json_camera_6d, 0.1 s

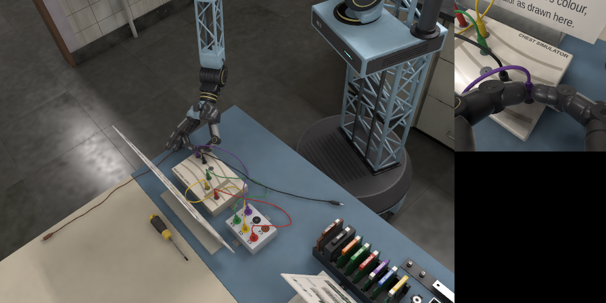R -108 -3 1442, -22 97 -6, -92 -18 34, 4, tips 0 -16 159, 30 94 177, 0 11 161, -30 95 176. Base. Camera 1157, -13 -63 -77
{"arm": {"position": [-0.108, -0.003, 1.442], "rotation": [-0.322, -0.131, -0.938, -0.922, -0.182, 0.342], "gripper": 0.004, "thumb": [0.000, -0.016, 0.159], "index": [0.030, 0.094, 0.177], "middle": [0.000, 0.011, 0.161], "ring": [-0.030, 0.095, 0.176]}, "base": [0.000, 0.000, 0.000]}

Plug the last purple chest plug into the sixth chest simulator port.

{"arm": {"position": [-0.107, -0.001, 1.443], "rotation": [-0.323, -0.129, -0.938, -0.922, -0.181, 0.343], "gripper": 0.000, "thumb": [0.000, -0.013, 0.156], "index": [0.030, 0.113, 0.166], "middle": [0.000, 0.007, 0.156], "ring": [-0.030, 0.113, 0.165]}, "base": [0.000, 0.000, 0.000]}
